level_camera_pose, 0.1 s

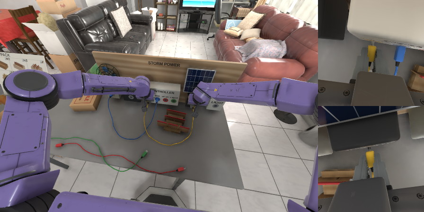R 208 528 458, 7 91 41, 99 0 -16, 14. L -67 533 503, 7 90 42, 99 0 -16, 14. Base. Camera 617, 0 76 65, 100 0 0
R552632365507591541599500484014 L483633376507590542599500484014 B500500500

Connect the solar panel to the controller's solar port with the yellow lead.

R552632367507591542599500484000 L484633378507590542599500484000
